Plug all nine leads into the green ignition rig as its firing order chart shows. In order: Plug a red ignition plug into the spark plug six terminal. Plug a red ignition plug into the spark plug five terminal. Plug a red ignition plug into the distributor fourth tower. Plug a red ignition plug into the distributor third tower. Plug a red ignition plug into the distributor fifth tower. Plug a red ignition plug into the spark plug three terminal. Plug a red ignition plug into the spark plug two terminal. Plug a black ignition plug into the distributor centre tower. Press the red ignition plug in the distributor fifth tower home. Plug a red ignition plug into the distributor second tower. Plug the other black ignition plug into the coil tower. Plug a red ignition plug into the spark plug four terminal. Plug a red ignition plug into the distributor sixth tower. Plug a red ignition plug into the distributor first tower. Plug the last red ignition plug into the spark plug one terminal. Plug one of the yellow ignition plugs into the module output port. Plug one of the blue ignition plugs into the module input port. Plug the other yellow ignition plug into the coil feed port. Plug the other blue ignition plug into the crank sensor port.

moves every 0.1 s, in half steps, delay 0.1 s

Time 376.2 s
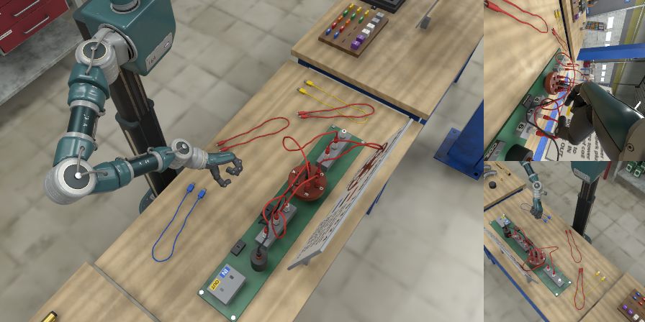C558 R479788414549574455568500574012t518528607i518566608m506544574r490540566l479539560e386708370

hold
hold
hold
hold
hold
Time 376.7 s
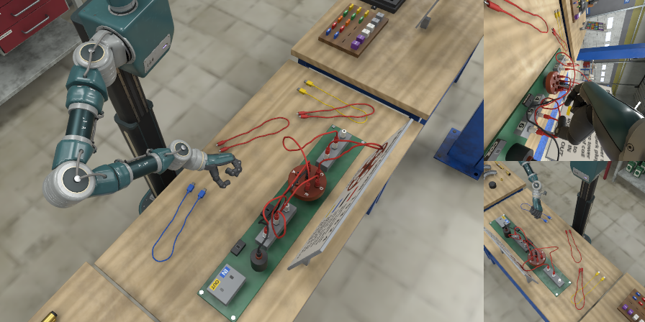C558 R479788413549574455568500574012t518528607i518566608m506544574r490540566l479539560e387708370

hold
R502498506504498496500
R502498508510494492500
R503500514520488489500
R503500520528482491500
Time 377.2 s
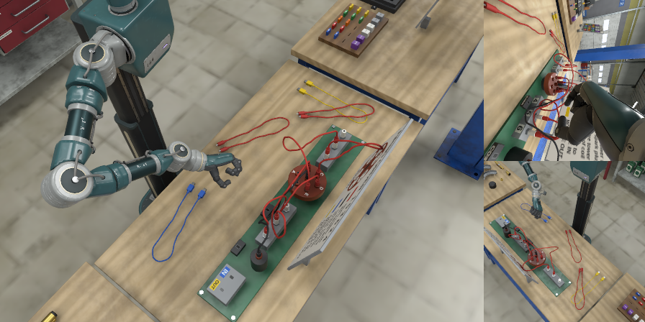C558 R480788414554574460565493576012t518528607i518566608m506544574r490540566l479539560e383710371

R501500524530476497500
R501500528528474501500
R503498530526474505500
R502498532524472507500
R502498534525472511500
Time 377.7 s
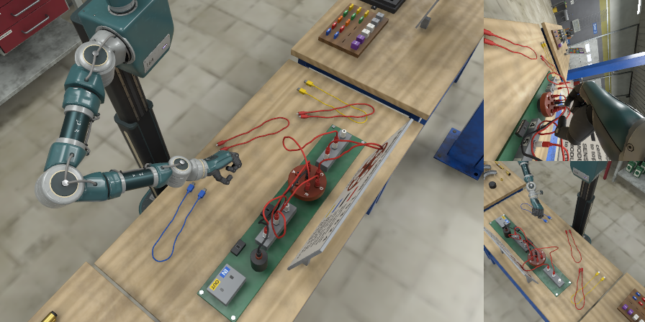C558 R481788422559580494547472584012t518528607i518566608m506544574r490540566l479539560e380714372

R502500536523472513500
R502498536521470513500
R500498538519470515500
R500500538515470517500
R500500538513470519500
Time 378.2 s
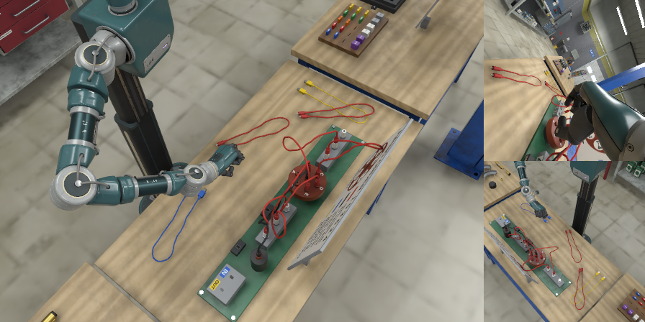C558 R480789432546585525528460587012t518528607i518566608m506544574r490540566l479539560e391715371

R498500540511470522500
R498498542509468522500
R498498542507468520500
R496500542505470522500
R496500544501470522500
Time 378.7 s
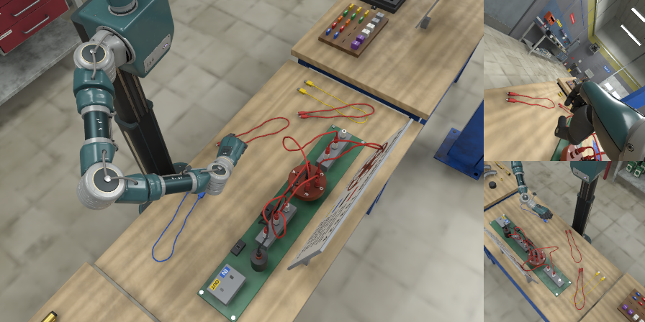C558 R479789442522588541512456589012t518528607i518566608m506544574r490540566l479539560e405714372

R496500546499468522500
R496500548497468522500
R494500548493470522500
R494498550491470522500
R492500552489470523500
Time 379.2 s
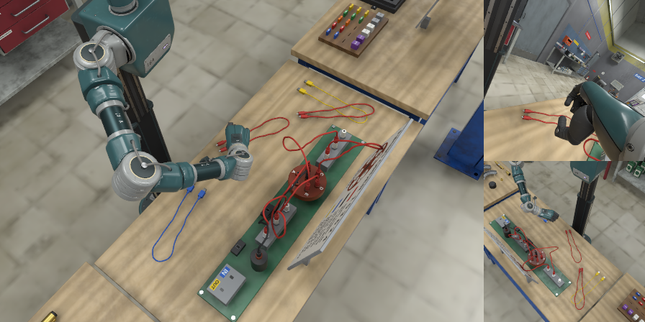C558 R477789454491590542495458590012t518528607i518566608m506544574r490540566l479539560e426713378

R493502556485472521500
R491508557483472519500
R491528557481474517500
R489552557477478515500
R488578551476484511500e553548570
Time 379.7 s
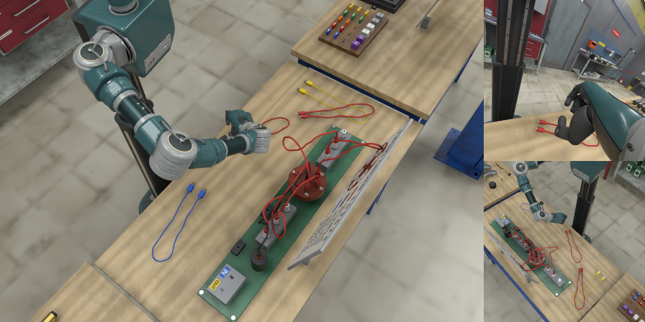C558 R473794469463591520476469592012t518528607i518566608m506544574r490540566l479539560e452713396

R490596541480488507500e527578561
R489604531484494503500e509590554
R493604524486498499500e498584550
R495594516490498496500e492574544
R497580512494498496500
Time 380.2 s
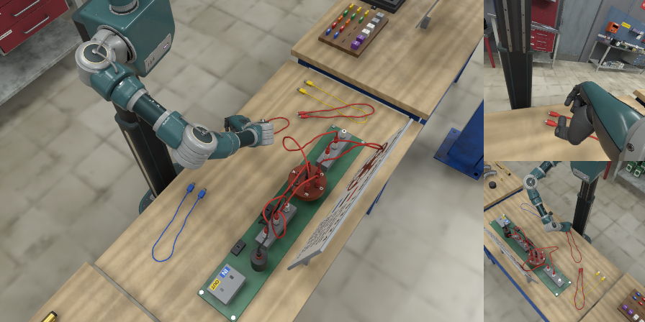C558 R471820477457590503470483594012t518528607i518566608m506544574r490540566l479539560e455734411

R498562506496500498500
R498544504
R498526502498500498500
R498514502
R500508502
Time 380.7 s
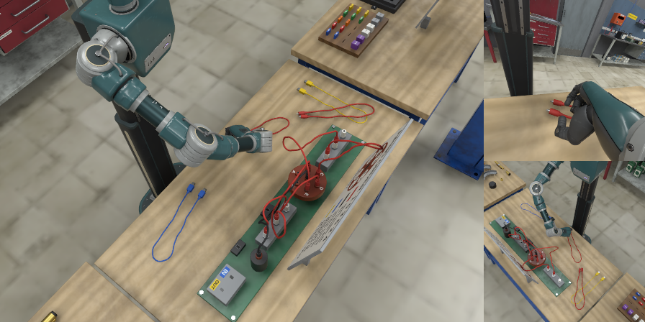C558 R471833478458591500469486594012t518528607i518566608m506544574r490540566l479539560e454741417

R500504502
hold
hold
hold
R495518514500498502500
R489538527498498502500
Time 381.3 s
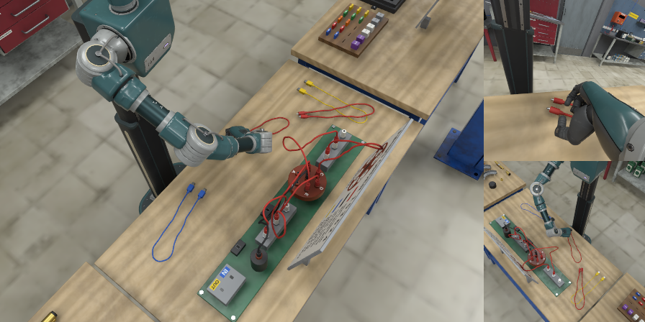C558 R471834478458591500469486594012t518528607i518566608m506544574r490540566l479539560e454742417

R491542522498498502500
R496534508
R498526500
R498520500
R500512502e490518508
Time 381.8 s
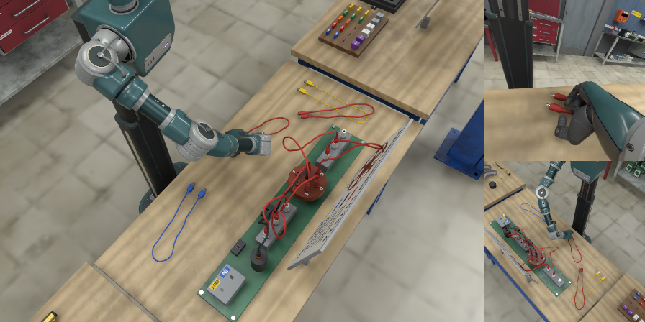C558 R469844481457590499468486594012t518528606i518566608m506544574r490540566l479539560e453749426

R498506502e490516504
Re492510502
Rt498500501
hold
Rt497499501
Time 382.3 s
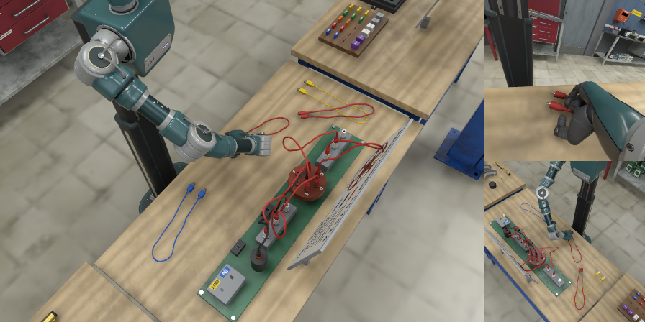C558 R470844481457590499468486594012t519528606i518566608m506544574r490540566l479539560e452751426

Ri499500500
hold
Rt497499502
Rt498502501i500497500
R498506502510500504500t499504501i501495500
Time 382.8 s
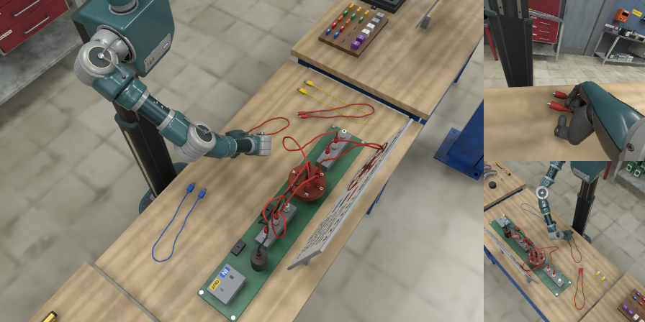C558 R470844481457590499468486594011t518528606i517565608m506544574r490540566l479539560e452750426

R496506502516500505500
R494506504512500505500t499503501i501495500
R492508504506500504500i500495500
Rt498503500i500495500
Rt498504500i501495500
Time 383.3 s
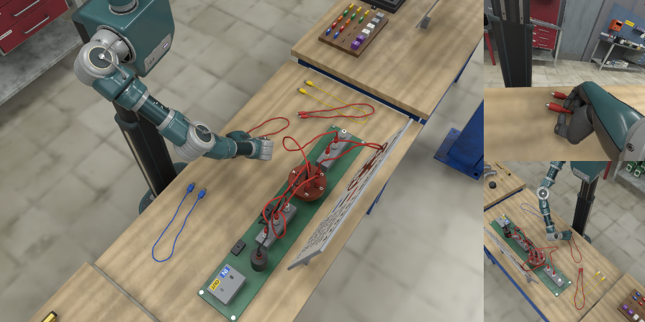C558 R470844481455589505469479593005t520531606i518558608m506544574r490540566l479539560e451752428

Rt498505500i501495500
Ri501495500
Rt498506498i500495497m500500499r500500499l500500499
Rt499513494i502488492m500500497r500500497l500500497
Rt500519489i504483487l501500497
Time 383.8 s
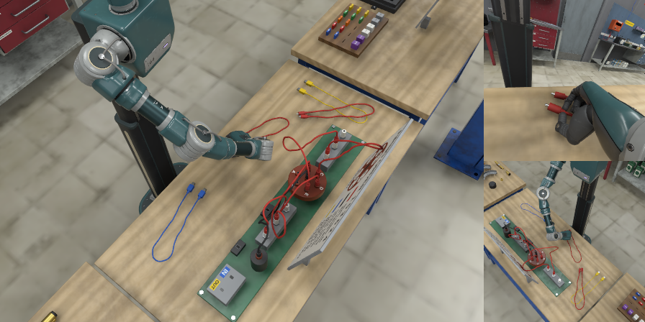C558 R470844481455589505469479593000t520534606i519553608m506544573r490540565l478539559e451753428

Rm500500497r500500497
Rt500519490i504483488m500500497r500500497l501501497
Rm500500497
R494504506502500500500m500500497r500500497l500500498
R494494506t500519489m500500497r500501497l500500498
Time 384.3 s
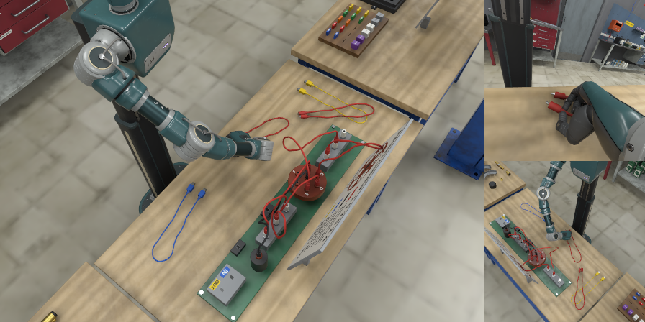C558 R470844481455589506469479593000t520535606i519553608m507544568r490540561l479540555e450753428

R496480504
R498458500t500517490i504483488m500500497r500501498l500501498
R502440496502502500500t500512493i503487492m500500497r500501498l500501498
R505420486504506498500t499509496i502490495r500501498l500501498
R511406477506510492500t499510495i502490494m500501498e484450415
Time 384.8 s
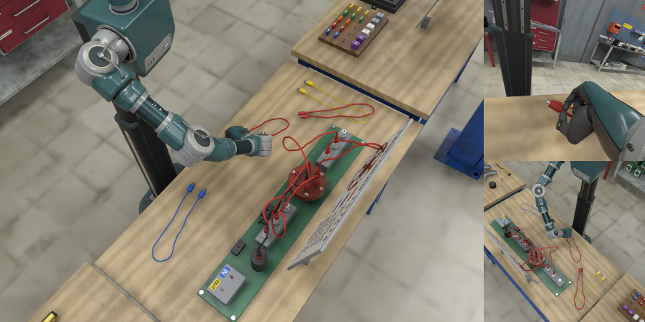C558 R470831480456590508470477593000t519536606i519553609m507544563r490541557l478541552e450745416

R516406467507514486500r500501499l500501499
R520412461507518482500t500512493i503488492r500502499
R524420457507522478500t500514492i502486490
R526430457507522476500t500512493i502488492
R526440457507522474500t500514492i503486491
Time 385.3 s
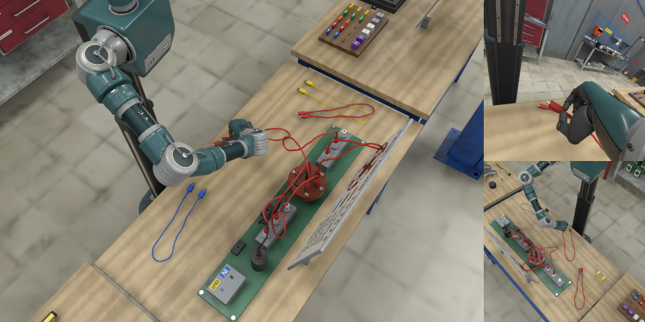C558 R477809469476595519482476595000t519536606i519553609m507545562r490543555l478542551e440731393

R526446457505522474500t500510495i502490494
R524450457503524474500t500509495
R524456457503524472500
R526464457503522472500
R526468459501522472500
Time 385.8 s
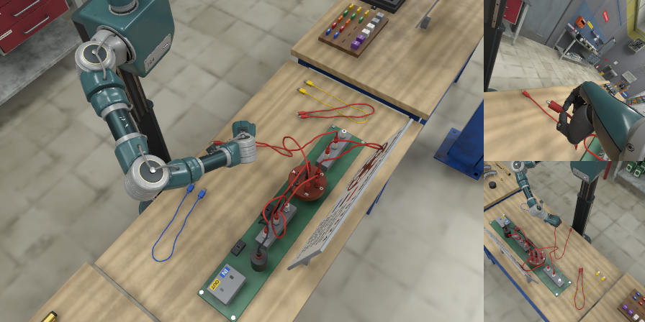C558 R485796457506597525497476597000t519536607i519553609m507545562r490543555l478542551e424723380

R524472461499524472500
R524476461499522470500
R524480461497522470500
R524482461497522472500
R524484461495522472500
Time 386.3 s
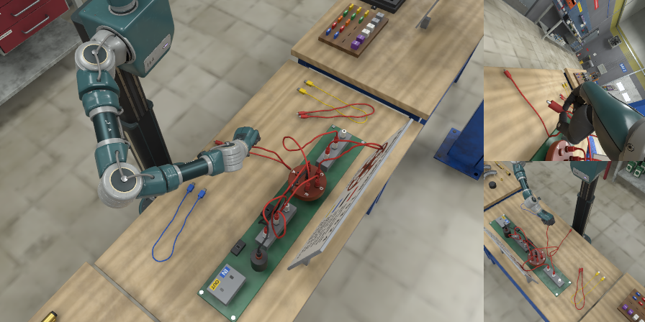C558 R493789445536592518511476596000t519536607i519553609m507545562r490543555l478542551e410721375

R524488461495524470500
R524492461493524470500
R524496461491522472500
R526498463491522472500
R526500463491522472500
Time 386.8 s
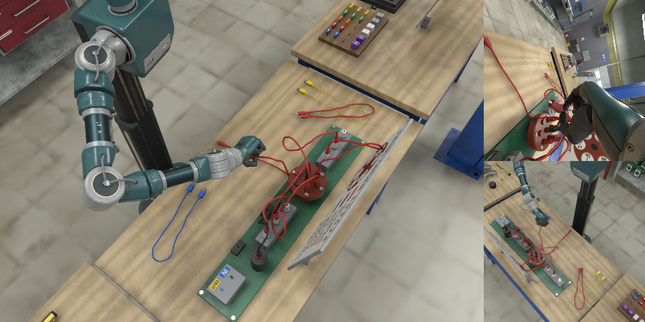C558 R500787434559581504524478594000t518536606i519553609m507545562r490543555l478542551e402720373

R524498463489522473500t500511495
R524498465487522471500t500510495
R526496467487522471500
R526498465487522473500e524478497
R526498465485522475500e522492501
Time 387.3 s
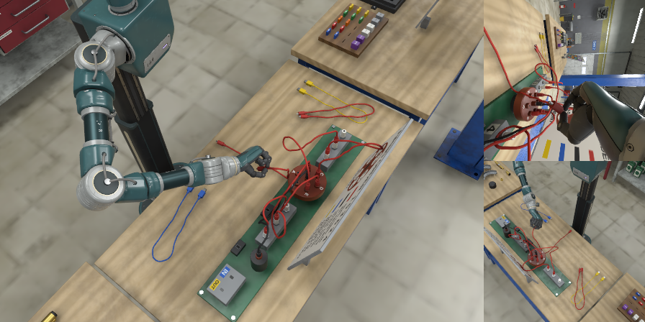C558 R508786422576562483538479590000t518536606i519553609m507545562r490543555l478542551e402718372

R524498465483522475500
R522500467481522475500
R524500467481522475500
R527500469479520475500
R527498469477520477500
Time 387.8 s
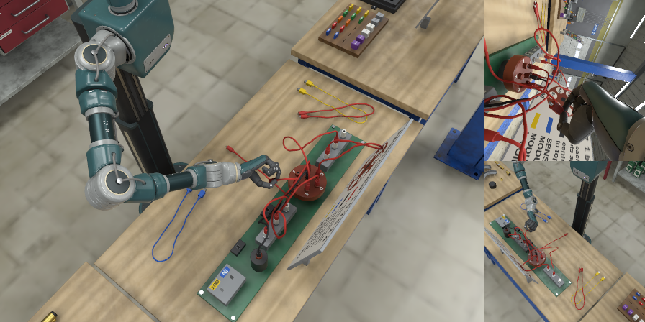C558 R516786410582536456552484584000t518536606i519553609m507545562r490543555l478542551e408722374

R527498471477520477500e523524513
R527502477475518479500e531526517
R524520493473512489500
R518542509476506499500
R511558514482502503500
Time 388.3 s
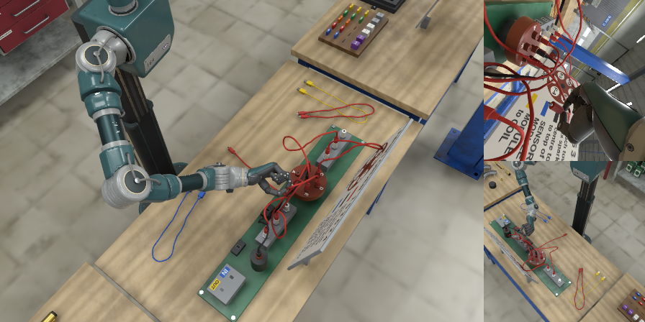C558 R523789405579514440561495579000t518536607i519553609m507545562r490543555l478542551e416729379

R505566512490502502500
R500558508494502502500e521530523
R500542506498500502500
R500524506
R498514504
